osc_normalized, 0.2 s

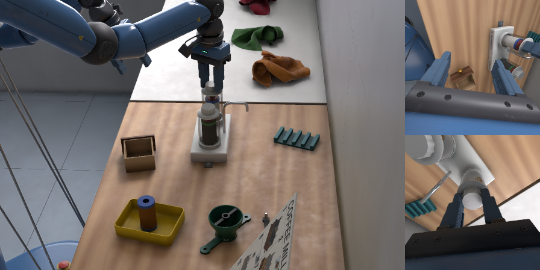R 589 58 951, -1 -1 -100, -72 70 0, 35. L 390 137 992, 41 -10 -91, 80 -44 41, 75. Base. Camera 387 -1448 1831, 9 82 -57, 99 -14 -4

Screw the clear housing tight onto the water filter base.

[0.000, 0.000, 0.000, 0.000, 0.000, -0.714, 1.00, 0.000, 0.000, 0.000, 0.000, 0.000, 0.000, -0.59, 0.000, 0.000, 0.000]
